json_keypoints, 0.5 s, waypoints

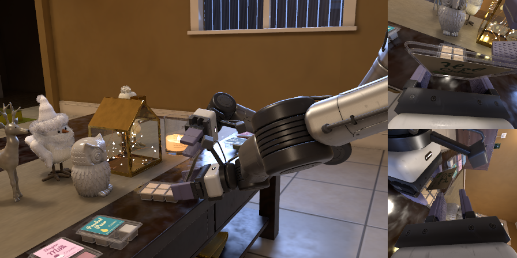R 564 -205 602, 39 84 -38, 6 39 92, 30. L 579 -171 515, 96 -12 -24, -13 -99 1, 79. Base. Camera 436 687 873, 13 -96 -24, -99 -12 -2
{"right": {"points": [517.8, -306.3, 647.0, 563.0, -215.1, 578.8, 565.8, -195.8, 624.7]}, "left": {"points": [463.7, -156.1, 544.0, 573.0, -220.4, 515.6, 585.6, -121.7, 514.9]}, "base": [0.0, 0.0, 0.000]}

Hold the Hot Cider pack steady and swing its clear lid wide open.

{"right": {"points": [500.0, -303.7, 638.2, 544.9, -212.3, 569.9, 547.8, -193.1, 615.8]}, "left": {"points": [463.9, -155.9, 544.0, 573.2, -219.3, 515.6, 585.6, -122.6, 514.9]}, "base": [0.0, 0.1, 0.000]}
